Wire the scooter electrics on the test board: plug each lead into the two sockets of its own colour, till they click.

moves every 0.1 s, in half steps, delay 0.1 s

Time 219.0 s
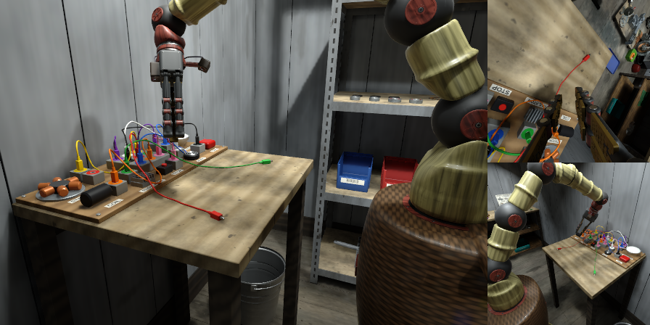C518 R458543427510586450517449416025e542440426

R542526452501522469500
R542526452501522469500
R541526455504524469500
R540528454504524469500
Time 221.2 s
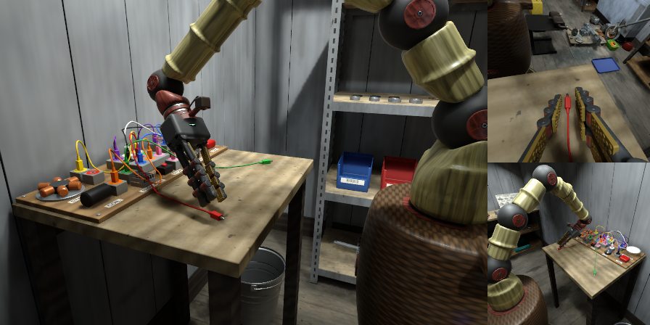C518 R482566398543569441436478427025e530450419

hold
R500506500500500500492
R499518498
R499522498
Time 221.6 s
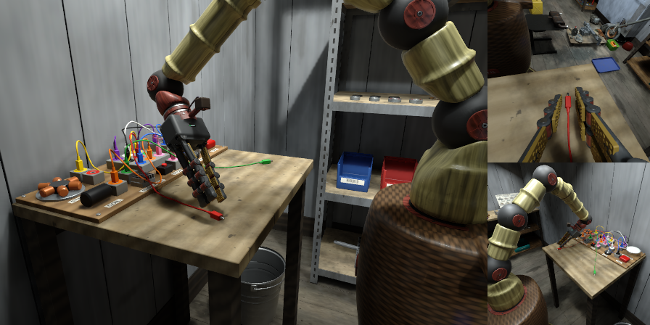C518 R481567398543569441436478427025e530450419

R500520500
R503514500
R503510500501502502493
R503504500
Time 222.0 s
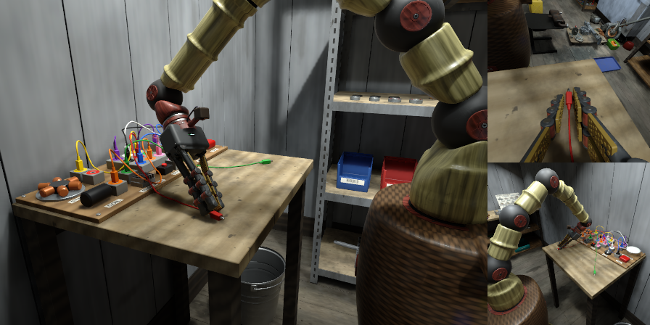C518 R481572398543569441435478427016e527453420

hold
hold
R503500500500500500486
hold
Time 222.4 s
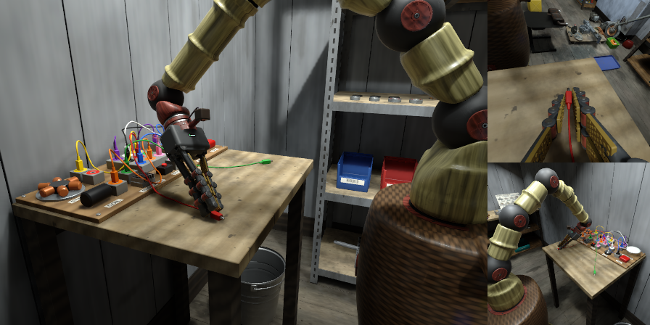C518 R481572397542569441435478427013e527453420

hold
hold
hold
R504500502
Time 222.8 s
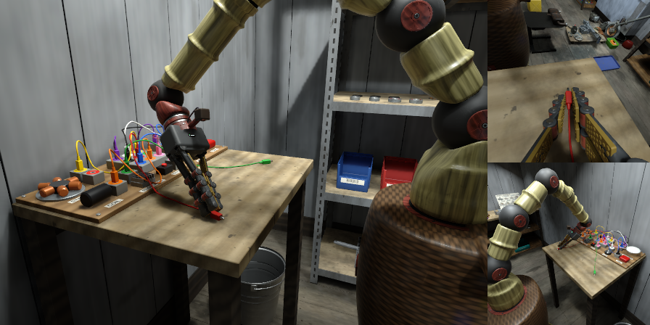C518 R481572397542569441435478427011e527453420

hold
hold
R501484502506500505500
R495466504513502510500
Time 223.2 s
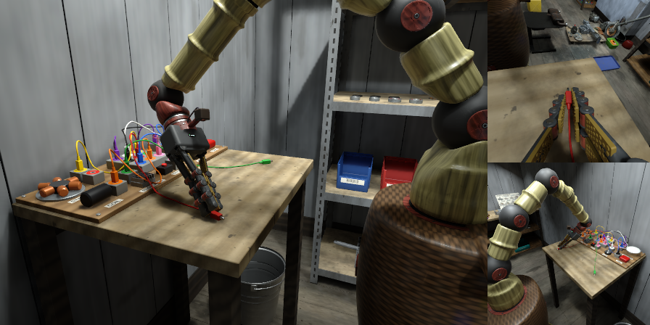C518 R481572397542569441435478427011e527453420

R478436504521506517500
R459416509526508520500
R436416512530508522500
R420430514530508522500
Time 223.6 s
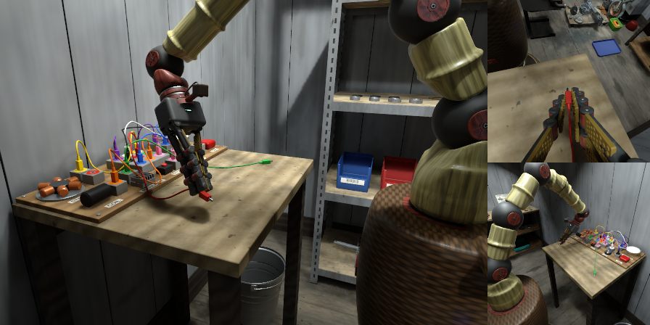C518 R474559399531582452434481427011e537443416

R410442514529508521500
R409446513529508521500
R410448512528508523500
R410452514530508525500
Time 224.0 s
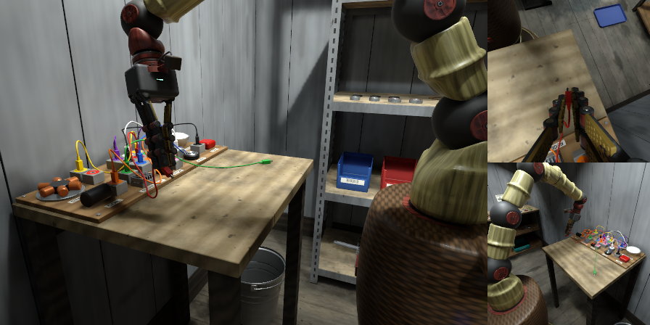C518 R456548402516594469433487427011e540439410

R408460516528508523500
R404470517530508522500
R399478517530508522500
R399478517528508523500
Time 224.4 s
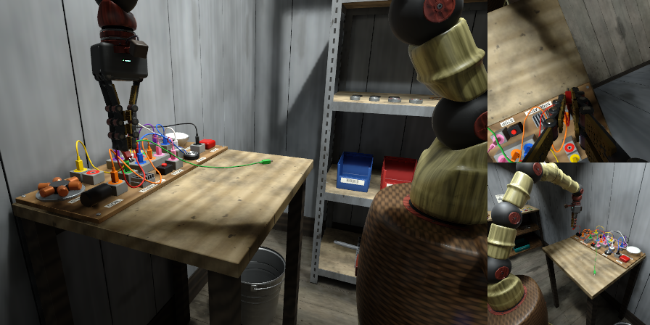C518 R436541405500599489430492429011e538440406

R401478516530508525500
R402480518530508525500
R402482518530508525500
R404484524531508524500
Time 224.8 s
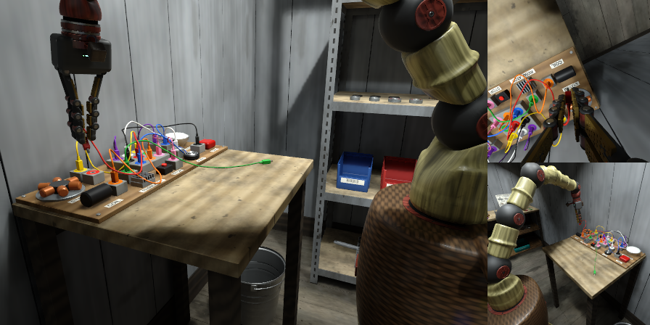C518 R412537409482598513427495432011e528448400

R428486544531508524500
R457490569531508524500
R502500587528506523500
R534516590530508522500
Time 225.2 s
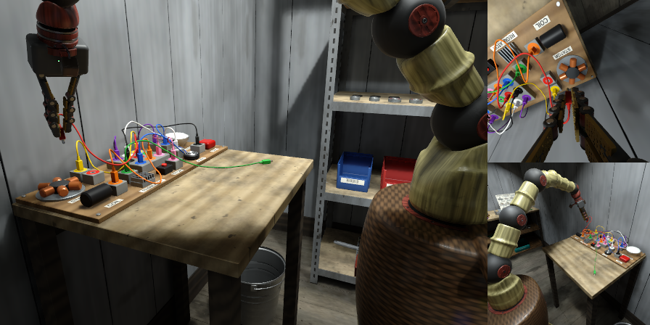C518 R401535418470590532424498435011e525451399

R544554570530508522500
R532586544530508522500
R518596519525506516500
R509580505520504512500
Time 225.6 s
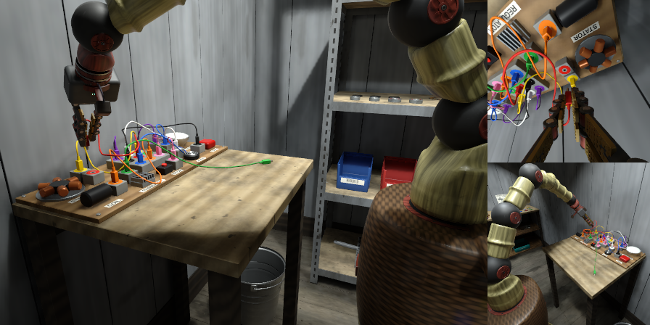C518 R407549431458575552421498439011e530448398

R508554501511502507500
R510532503
R505510504
hold
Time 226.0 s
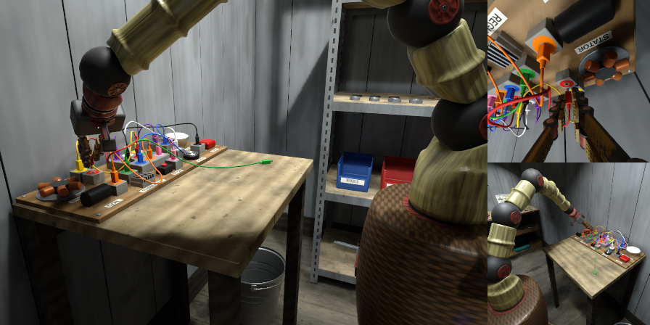C518 R407557431456571556420499440011e527451397

hold
hold
R504504502500500503500
R505510504
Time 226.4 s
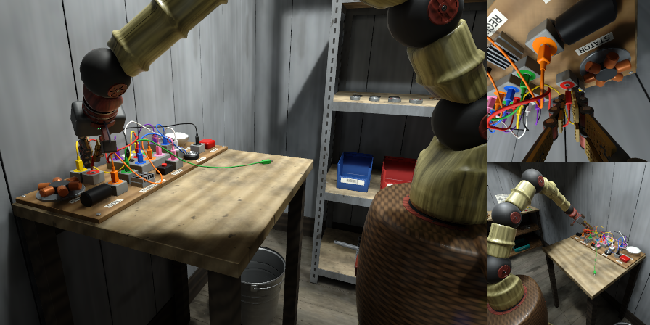C518 R407558431457571556420499440011e527452397

R505512504500500503500
R503510500
R503512500
R503520500
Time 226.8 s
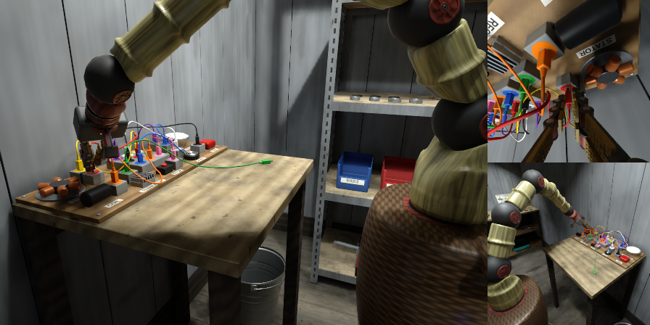C518 R408560431455570556420497440011e527453397

R504526502
R504530502
R504536502
R504542502
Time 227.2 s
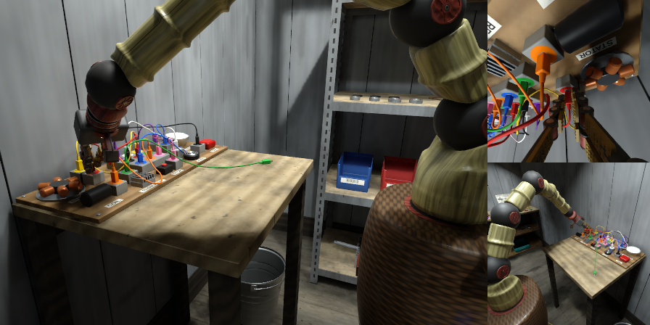C518 R408562431454569557420497440011e525455396

R504536502
hold
hold
R504516502
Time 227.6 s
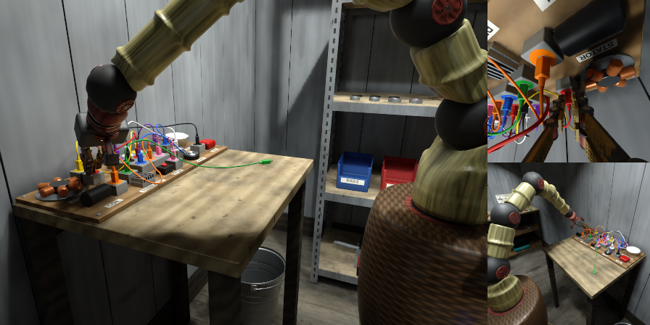C518 R408562431454568557420496440011e525455396

R504498502
R504496502495500496500
R504496502
R504496502
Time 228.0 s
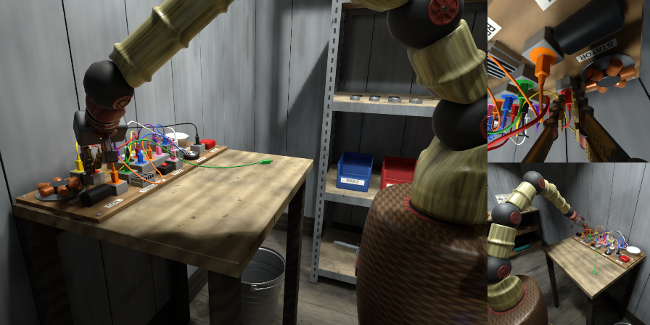C518 R408562431456570556420497440011e526454397

hold
R504496502500500500511
hold
hold
hold
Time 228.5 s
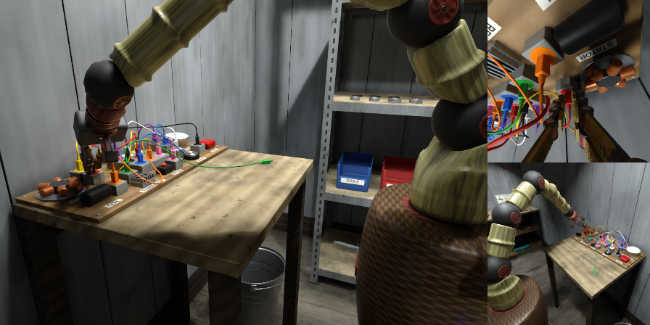C518 R408562431456570556420497440011e526454397

hold
hold
hold
hold
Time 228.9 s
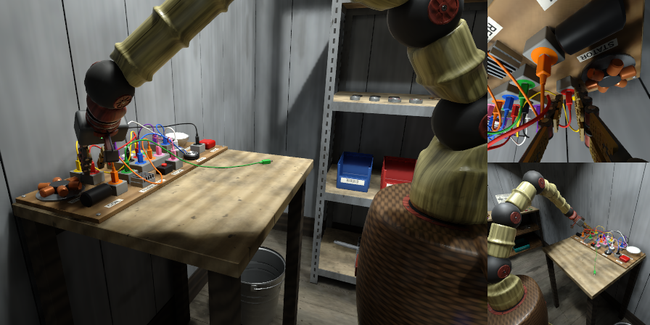C518 R408562431456570556420497440022e526454397

R503494500
R506482498
R506466495500500500503
R504442499
R499426506
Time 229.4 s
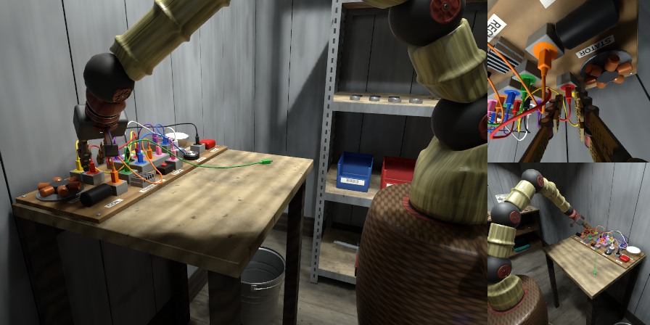C518 R408558431456570556420497440022e527452397

R494416515
R494420522499498498500
R514430525498494494500
R538440526496490488500
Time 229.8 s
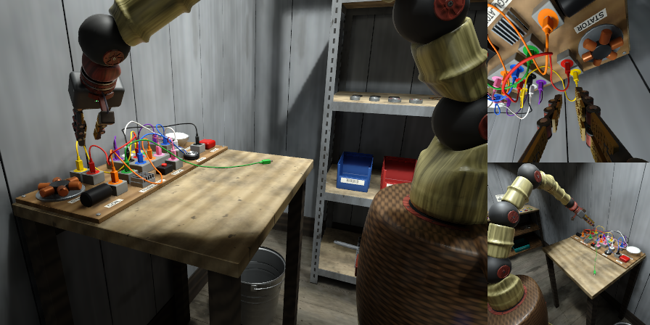C518 R407542434456571555421498439025e532447398

R563460529492486481500
R574480533489482473500
R578494535488478471500
R577498537487478470500
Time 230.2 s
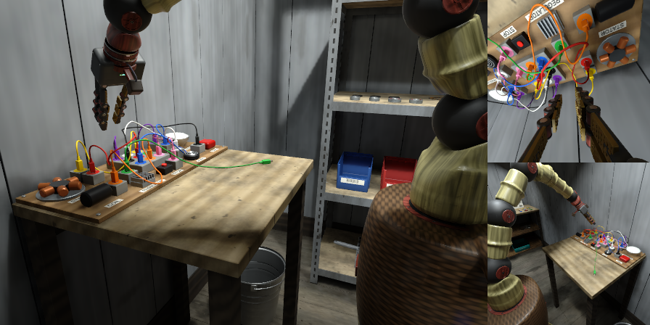C518 R420536440461580546428505431025e542438403

R578496538488478469500
R578496535488478469500
R578500535488478469500
R578500535489478470500
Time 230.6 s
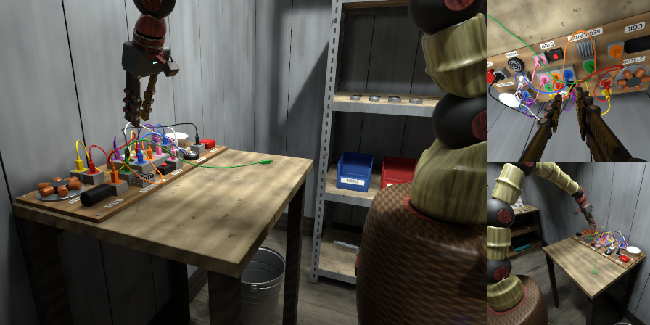C518 R435536446473590533442512419025e550433408

R577500537489478470500
R578502535488480469500
R577506537488480469500
R575512538488478469500
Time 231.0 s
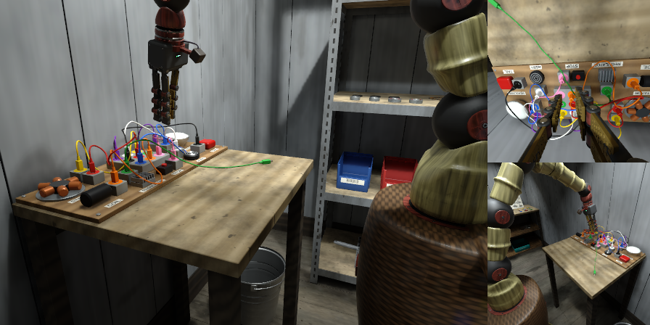C518 R450536453488597522458515410025e554431413

R574520536490478467500
R573524535490478467500
R571528533490478467500
R571528533488478469500
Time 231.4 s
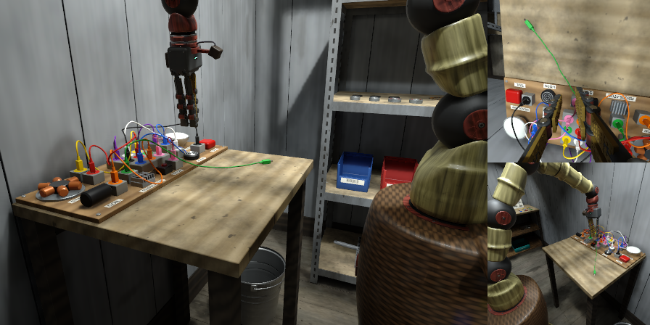C518 R465540460506599514477515404025e554432418

R571528533488478469500
R571528533489478470500
R571528533489478470500
R570528532489478470500
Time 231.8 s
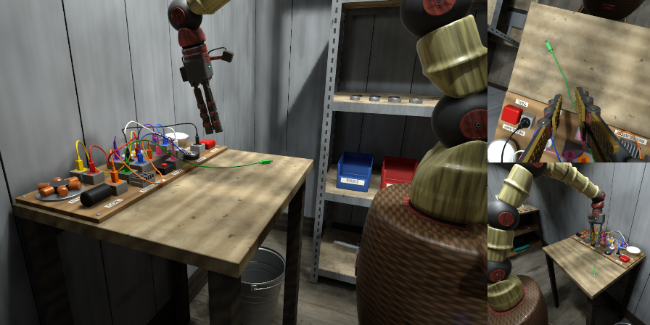C518 R479546467525597508495509401025e551435424

R569528533491478469500
R569528533491478469500
R570530532491480469500
R569530530489478470500
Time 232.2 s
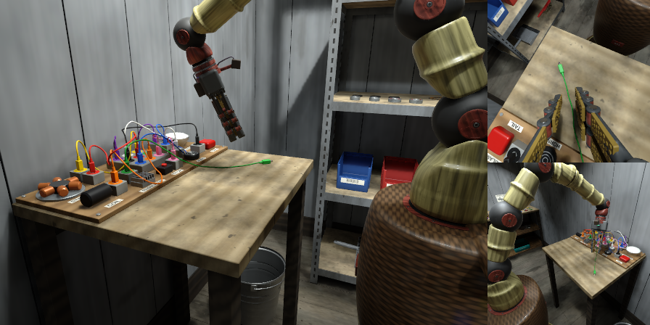C518 R493552473543590506512501401025e547439429

R568534528489478470500
R563538529489478470500
R550538522488478469500
R534536514489478470500
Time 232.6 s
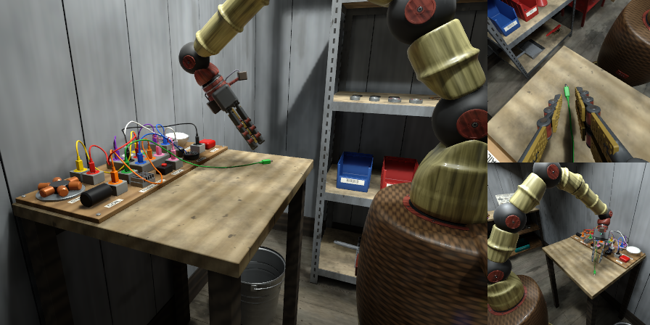C518 R506560479560579507526488404025e542444434

R519526508492482476500
R512518503494486482500
R507506502497492490500
hold
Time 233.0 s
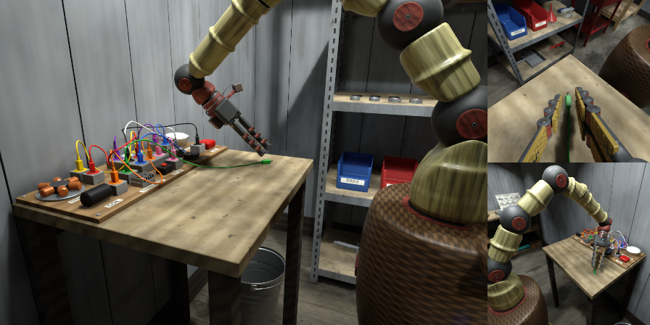C518 R509565481571569510534477409025e535451437

hold
hold
R503508498500500500492
R506520495
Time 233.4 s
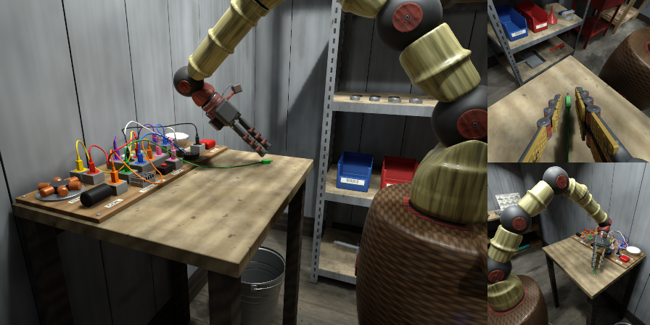C518 R509566481572569510535477409025e534453437

R506524495
R504520499
R503514500501502502490
R501512502
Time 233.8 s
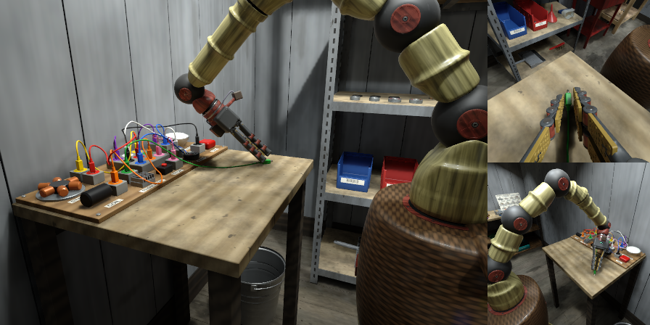C518 R510570480572568510535477409014e532454437

hold
hold
R503498500
R503498500500500500486
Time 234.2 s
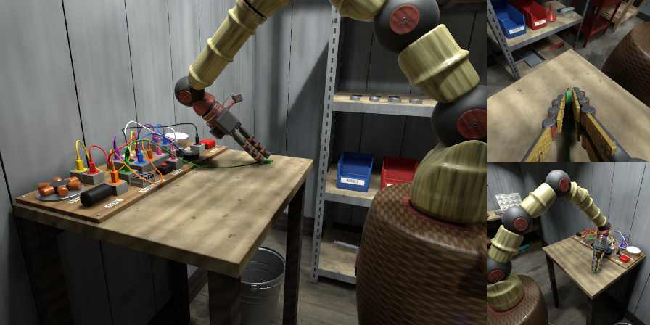C518 R510572480572569510534478409014e532455438

hold
hold
hold
hold
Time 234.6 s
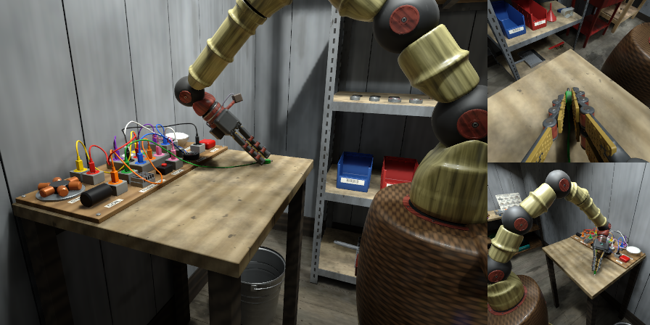C518 R510572480572569510534477409011e532455438

hold
hold
hold
R498484501495498509500
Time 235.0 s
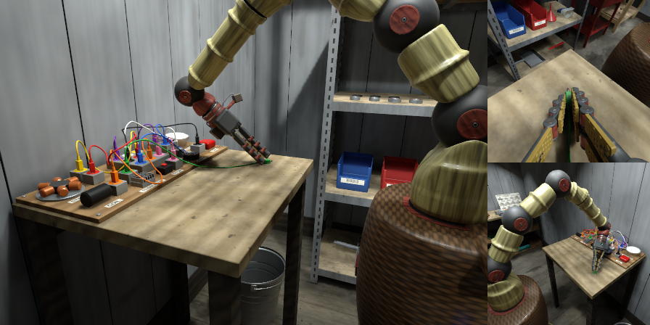C518 R510572480572569510534478409011e532455438

R492464503489496516500
R478432507484494525500
R459414512481492530500
R435414518480492533500
